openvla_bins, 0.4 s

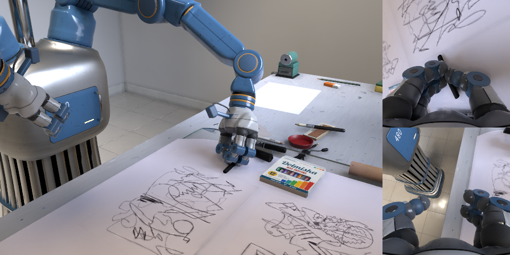R -286 -19 664, 21 48 85, 90 24 -35, 50, tips 0 -37 108, 15 35 110, -16 35 110. L 93 70 806, -20 97 -14, -53 1 85, 0, tips 0 10 109, 15 -7 111, -15 -9 112. Camera 1169, 0 -92 -40

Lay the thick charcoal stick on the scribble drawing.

128 128 128 128 128 128 111 128 128 128 128 128 128 128 128 128 128 119 124 128 128 128 0 128 126 126 128 129 127 128 129 127
